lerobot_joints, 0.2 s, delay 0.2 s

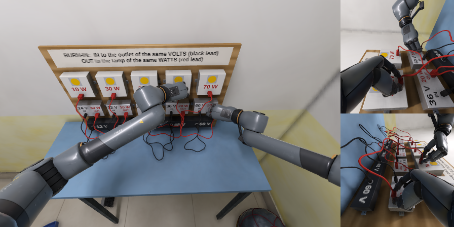R joints 36 62 -65 88 13 12 -1, 665 -193 186, 78 10 -61, 7 96 25, 2, tips 14 33 123, 25 58 123, 6 45 63, -14 43 56. L joints 37 32 -47 105 16 -39 -17, 652 -18 311, 79 -1 -61, -18 95 -25, 3, tips 14 -32 123, 24 -57 124, 6 -45 63, -14 -43 56. Torso joints 820. Base. Camera 119 2 727, 70 2 -71, 3 -100 0
{"right_j1.pos": 36.0, "right_j2.pos": 62.1, "right_j3.pos": -64.6, "right_j4.pos": 88.4, "right_j5.pos": 13.3, "right_j6.pos": 11.5, "right_j7.pos": -1.2, "right_grip.pos": 2, "right_thumb_x.pos": 13.7, "right_thumb_y.pos": 32.7, "right_thumb_z.pos": 122.9, "right_index_x.pos": 24.5, "right_index_y.pos": 58.1, "right_index_z.pos": 123.4, "right_middle_x.pos": 5.6, "right_middle_y.pos": 44.9, "right_middle_z.pos": 63.4, "right_ring_x.pos": -13.6, "right_ring_y.pos": 42.9, "right_ring_z.pos": 56.2, "left_j1.pos": 36.9, "left_j2.pos": 32.2, "left_j3.pos": -46.7, "left_j4.pos": 105.0, "left_j5.pos": 16.3, "left_j6.pos": -38.9, "left_j7.pos": -17.4, "left_grip.pos": 3, "left_thumb_x.pos": 13.9, "left_thumb_y.pos": -31.9, "left_thumb_z.pos": 123.5, "left_index_x.pos": 24.4, "left_index_y.pos": -57.5, "left_index_z.pos": 124.5, "left_middle_x.pos": 5.6, "left_middle_y.pos": -44.9, "left_middle_z.pos": 63.4, "left_ring_x.pos": -13.6, "left_ring_y.pos": -42.7, "left_ring_z.pos": 56.0, "t1.pos": 819.7, "forward.pos": 0.0, "left.pos": 0.0, "turn_left.pos": 0.0}

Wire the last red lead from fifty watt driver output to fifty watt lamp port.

{"right_j1.pos": 36.5, "right_j2.pos": 61.8, "right_j3.pos": -64.6, "right_j4.pos": 87.8, "right_j5.pos": 13.4, "right_j6.pos": 11.4, "right_j7.pos": -1.2, "right_grip.pos": 0, "right_thumb_x.pos": 20.5, "right_thumb_y.pos": 63.5, "right_thumb_z.pos": 109.7, "right_index_x.pos": 22.6, "right_index_y.pos": 32.5, "right_index_z.pos": 110.1, "right_middle_x.pos": 5.6, "right_middle_y.pos": 45.0, "right_middle_z.pos": 63.4, "right_ring_x.pos": -13.4, "right_ring_y.pos": 42.2, "right_ring_z.pos": 56.7, "left_j1.pos": 37.2, "left_j2.pos": 32.1, "left_j3.pos": -46.6, "left_j4.pos": 104.5, "left_j5.pos": 16.2, "left_j6.pos": -38.7, "left_j7.pos": -17.5, "left_grip.pos": 0, "left_thumb_x.pos": 20.7, "left_thumb_y.pos": -65.2, "left_thumb_z.pos": 109.4, "left_index_x.pos": 21.5, "left_index_y.pos": -29.0, "left_index_z.pos": 108.8, "left_middle_x.pos": 5.6, "left_middle_y.pos": -45.0, "left_middle_z.pos": 63.4, "left_ring_x.pos": -13.4, "left_ring_y.pos": -42.2, "left_ring_z.pos": 55.9, "t1.pos": 819.6, "forward.pos": 0.2, "left.pos": 0.0, "turn_left.pos": 0.0}
